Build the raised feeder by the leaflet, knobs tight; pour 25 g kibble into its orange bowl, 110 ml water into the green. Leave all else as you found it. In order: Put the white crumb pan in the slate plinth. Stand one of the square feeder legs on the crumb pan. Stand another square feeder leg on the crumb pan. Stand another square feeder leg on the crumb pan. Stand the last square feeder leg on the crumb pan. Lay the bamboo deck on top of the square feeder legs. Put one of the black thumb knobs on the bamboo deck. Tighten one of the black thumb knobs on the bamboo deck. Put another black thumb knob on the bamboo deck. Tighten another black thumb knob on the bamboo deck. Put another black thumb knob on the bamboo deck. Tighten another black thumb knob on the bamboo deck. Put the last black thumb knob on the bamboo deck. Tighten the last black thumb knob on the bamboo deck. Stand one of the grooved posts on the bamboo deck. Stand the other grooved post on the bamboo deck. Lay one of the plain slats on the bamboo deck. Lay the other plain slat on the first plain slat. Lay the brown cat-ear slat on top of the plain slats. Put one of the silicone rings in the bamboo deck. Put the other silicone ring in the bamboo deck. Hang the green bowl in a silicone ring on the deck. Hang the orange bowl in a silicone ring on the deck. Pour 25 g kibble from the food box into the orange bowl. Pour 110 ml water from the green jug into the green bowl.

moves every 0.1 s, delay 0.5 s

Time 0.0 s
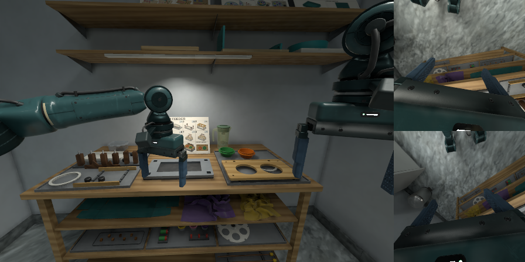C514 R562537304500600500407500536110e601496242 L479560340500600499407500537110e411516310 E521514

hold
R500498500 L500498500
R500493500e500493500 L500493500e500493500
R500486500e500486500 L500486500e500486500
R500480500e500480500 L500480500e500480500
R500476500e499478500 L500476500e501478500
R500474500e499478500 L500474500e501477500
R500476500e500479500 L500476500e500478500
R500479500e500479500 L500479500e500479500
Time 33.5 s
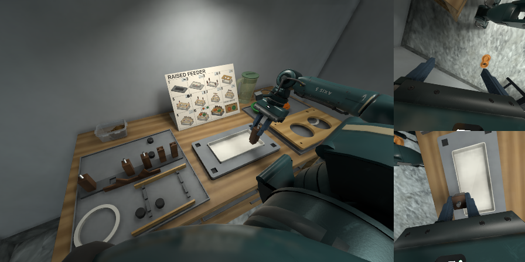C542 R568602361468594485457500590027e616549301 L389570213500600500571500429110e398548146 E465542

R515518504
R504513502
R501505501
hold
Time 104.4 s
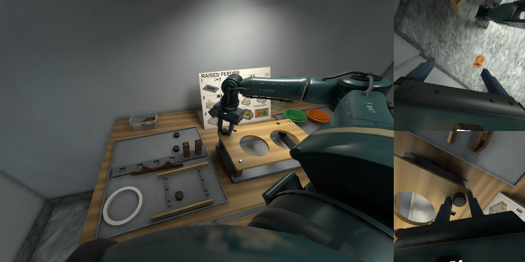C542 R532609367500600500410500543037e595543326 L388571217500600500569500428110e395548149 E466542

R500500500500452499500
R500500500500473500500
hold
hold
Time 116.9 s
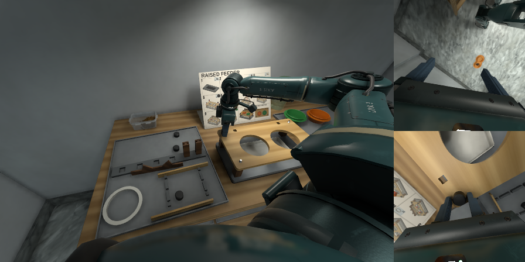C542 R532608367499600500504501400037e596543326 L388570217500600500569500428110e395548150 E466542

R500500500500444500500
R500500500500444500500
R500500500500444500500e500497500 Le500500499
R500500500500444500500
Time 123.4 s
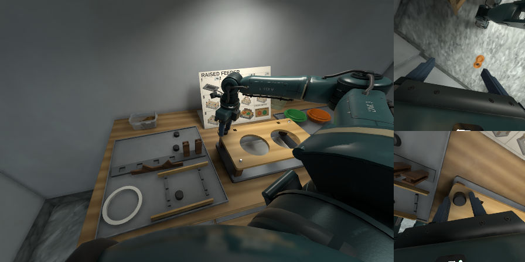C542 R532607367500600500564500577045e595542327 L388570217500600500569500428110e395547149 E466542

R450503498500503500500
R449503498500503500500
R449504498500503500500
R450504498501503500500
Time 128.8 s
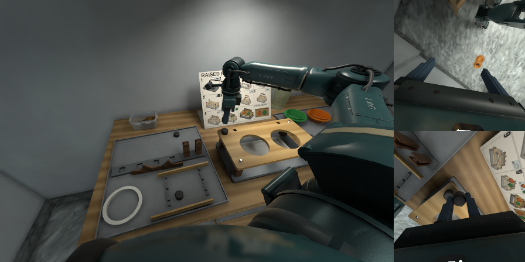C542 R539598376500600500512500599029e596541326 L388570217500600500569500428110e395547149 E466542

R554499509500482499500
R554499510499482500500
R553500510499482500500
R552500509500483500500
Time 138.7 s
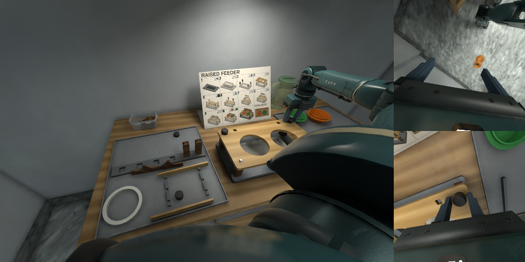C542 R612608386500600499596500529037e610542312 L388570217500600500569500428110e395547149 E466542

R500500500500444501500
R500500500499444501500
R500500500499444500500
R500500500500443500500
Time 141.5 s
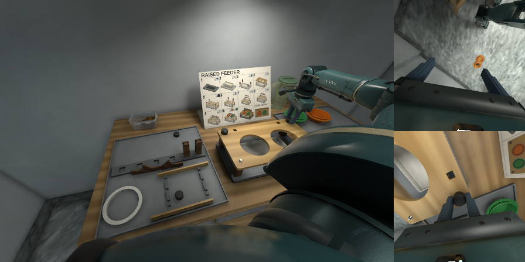C542 R613608386500600500518500598029e610542312 L388570217500600500569500428110e395547149 E466542

R500500500500556499500
R500500500500556499500
R500500500501556499500
R501500500501556499500
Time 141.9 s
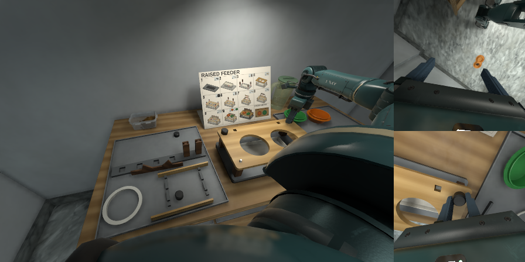C542 R613608386500600500584500554029e610542312 L388570217500600500569500428110e395547149 E466542

R501500500500556499500
R501500500500556499500
R501500500500556499500
R501500500500556499500
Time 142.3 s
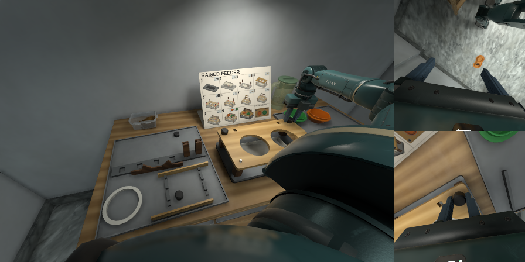C542 R612608386500600500597500474029e610542312 L388570217500600500569500428110e395547149 E466542

R501500500500556499500
R501500499500556499500
R501500499500556499500
R500500500500556499500
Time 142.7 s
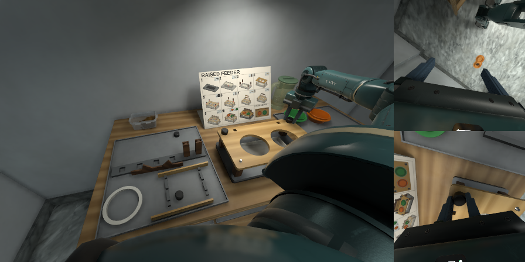C542 R612608386499600500547500412029e610542312 L388570217500600500569500428110e395547149 E466542

R500500500500556499500
R500500500500556500500
R500500500500554500500
R500500500500538500500
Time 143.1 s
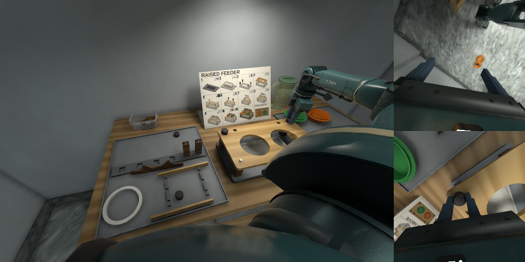C542 R613608386500600500467500405029e610542312 L388570217500600500569500428110e395547149 E466542

R500500500500516500500
hold
hold
R500500500500500500510
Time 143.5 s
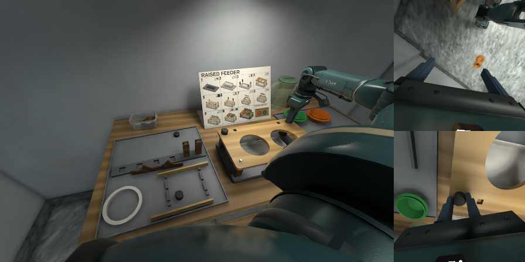C542 R613608386500600500409500459029e610542312 L388570217500600500569500428110e395547149 E466542

R500500500500500500508
hold
hold
R500500500500498500500
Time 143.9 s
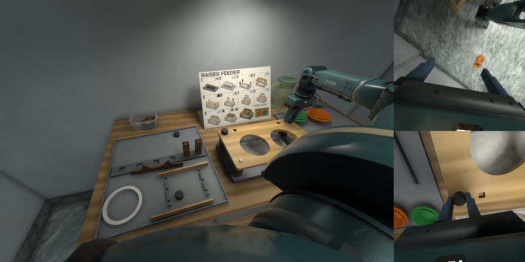C542 R613608386500600500404500472029e609542312 L388570217500600500569500428110e395547149 E466542

R500500500500481500500
R500500500500460500500
R500500500500448500500
R500500500499445500500
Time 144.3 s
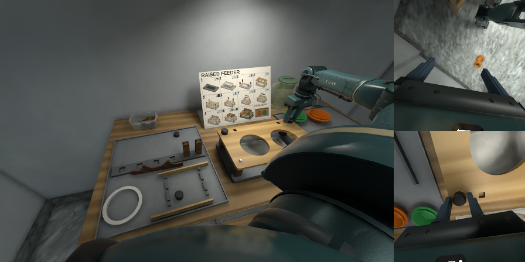C542 R613608386500600500404500472037e610542312 L388570217500600500569500428110e395547149 E466542

R500500500499443500500
R500500500499444501500
R500500500499444501500
R500500500500444501500
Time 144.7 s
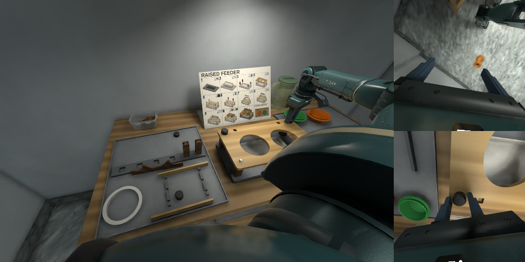C542 R613608386500600500428500431037e610542312 L388570217500600500569500428110e395547149 E466542

R499500500500444500500
R500499500500444500500
R500499500500444500500
R500500500499445501500
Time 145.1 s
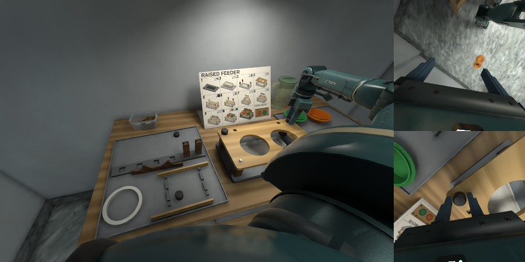C542 R613608386500600499502499400037e609542312 L388570217500600500569500428110e395547149 E466542

R500500500499444501500
R500500500499444500500
R500500500500444500500
R500500500500444501500
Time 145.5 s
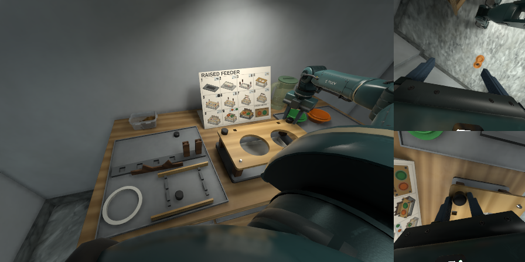C542 R613608386500600500575500434037e610542312 L388570217500600500569500428110e395547149 E466542

R500500500500444501500
R500500500499444501500
R500500500499445500500
R500500500500445500500
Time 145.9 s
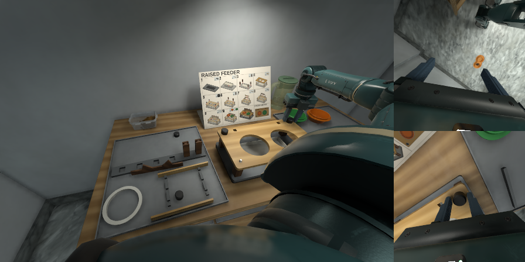C542 R612608386500600500600500510037e610542312 L388570217500600500569500428110e395547149 E466542

R500499500500444501500
R500499500499444501500
R500500500499444500500
R500500500500444500500
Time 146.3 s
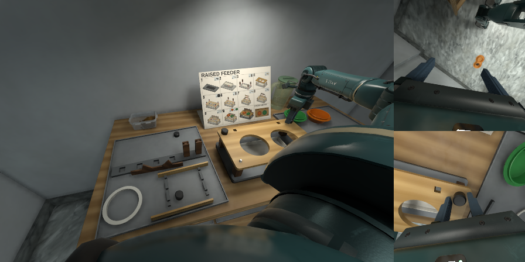C542 R612608386500600499561500579037e609542312 L388570217500600500569500428110e395547149 E466542

R500500500500444501500
R500500500499444501500
R500500500499444500500
R500500500499445500500
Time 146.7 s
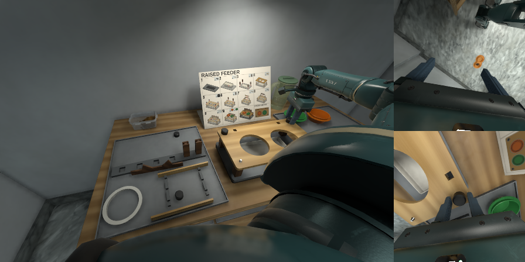C542 R612608386500600500483500599037e610542312 L388570217500600500569500428110e395547149 E466542

R501500500500463500500
R500500500500485500500
hold
R500500500500500500463
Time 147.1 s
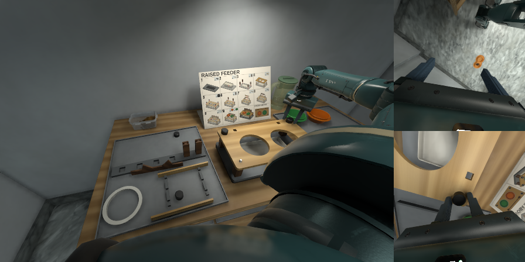C542 R612607386500600500416500555037e610542312 L388570217500600500569500428110e395547149 E466542

R500500500
hold
hold
R500500500500501500500
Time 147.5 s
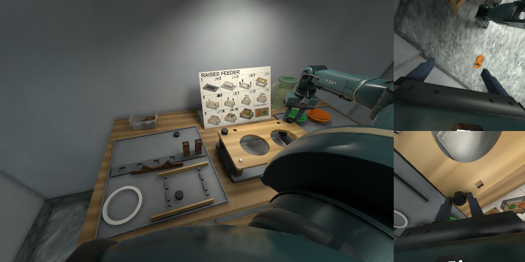C542 R613607386500600500403500524037e610542312 L388570217500600500569500428110e395547149 E466542

R500500500500518500500
R500500500500540500500
R500500500501553500500
R500500500501556499500
R500500500501556499500
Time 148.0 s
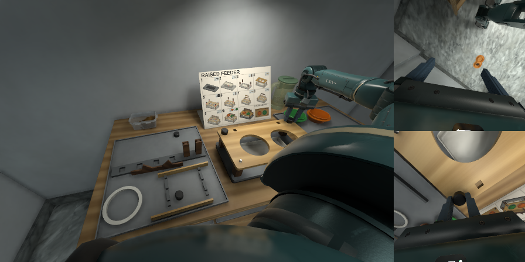C542 R613607386500600500403500524029e610542312 L388570217500600500569500428110e395547149 E466542

R500500500501557500500
R500500500501557500500
R500500500500556500500
R500500500500556499500
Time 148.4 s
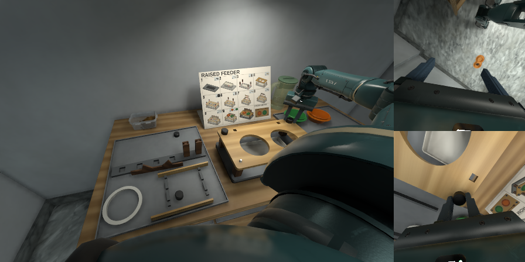C542 R613607386500600500432500573029e610542312 L388570217500600500569500428110e395547149 E466542

R500500500501556499500
R500500500501556499500
R500500501501556499500
R500500501501555499500
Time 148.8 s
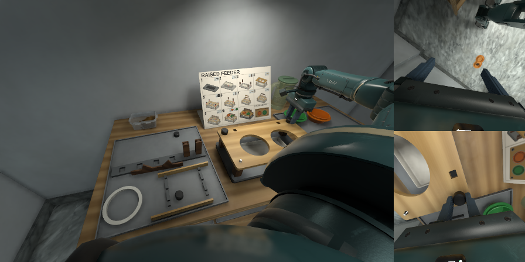C542 R613608386500600500508500600029e610542312 L388570217500600500569500428110e395547149 E466542

R500500500501556499500
R500500500501557499500
R500500500500556499500
R500500501500556499500
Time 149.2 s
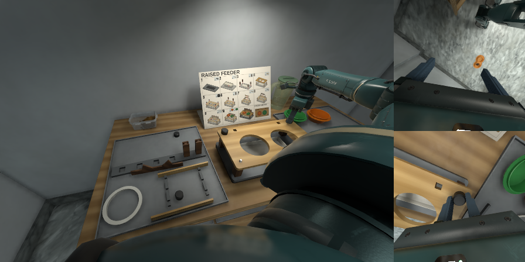C542 R613608386500600499579501562029e609542312 L388570217500600500569500428110e395547149 E466542

R501500500500556498500
R501500500500556498500
R501500500500556499500
R501500500500556499500
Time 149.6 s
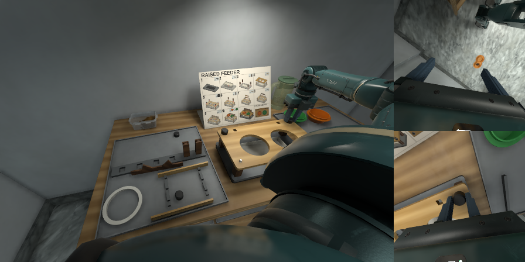C542 R612608386499600500599501484029e610542312 L388570217500600500569500428110e395547149 E466542

R501500499500555499500
R501500499500556499500
R500500499500557499500
R500500500500556499500
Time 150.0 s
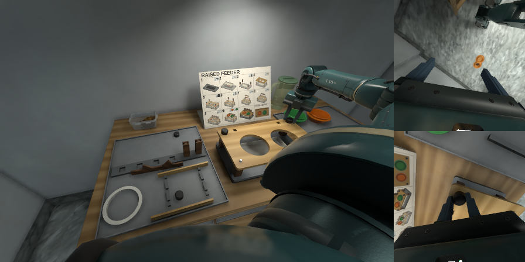C542 R612608386499600500556500417029e610542312 L388570217500600500569500428110e395547149 E466542

R500500500500556499500
R500500500500556500500
R500500500500555500500
R500500500500538500500
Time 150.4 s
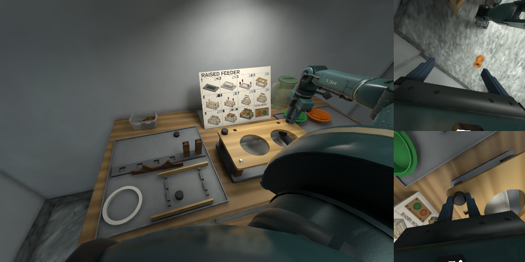C542 R613608386500600500477500403029e610541312 L388570217500600500569500428110e395547149 E466542

R500500500500515500500
hold
hold
R500500500500500500510
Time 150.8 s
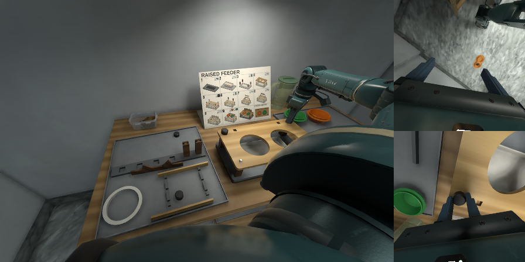C542 R613608386500600500413500450029e609542312 L388570217500600500569500428110e395547149 E466542

R500500500500500500508
hold
hold
R500500500500499500500
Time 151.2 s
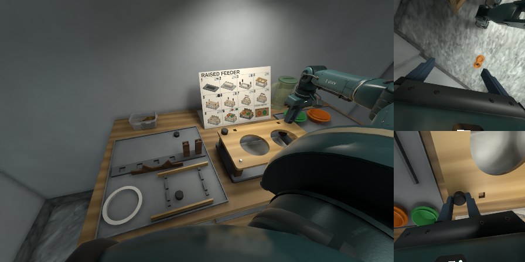C542 R613608386500600500404500472029e609542312 L388570217500600500569500428110e395547149 E466542

R500500500500482500500
R500500500500460500500
R500500500500447501500
R500500500499445501500
R500500500499444500500
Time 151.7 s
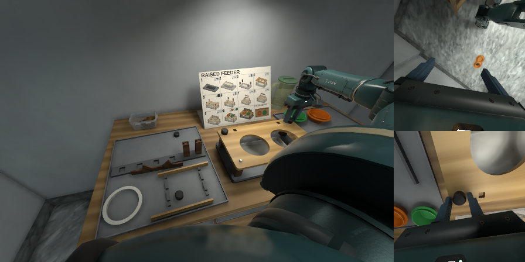C542 R613608386500600500404500472037e609542312 L388570217500600500569500428110e395547149 E466542

R499500500500444500500
R500500500500444500500
R501500500500444501500
R500500500499444501500
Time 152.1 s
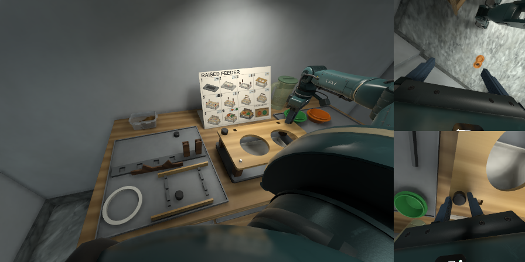C542 R613608386500600500436500423037e609542312 L388570217500600500569500428110e395547149 E466542

R500500500499445500500
R500500500500444500500
R500500500500444501500
R500500500499445501500
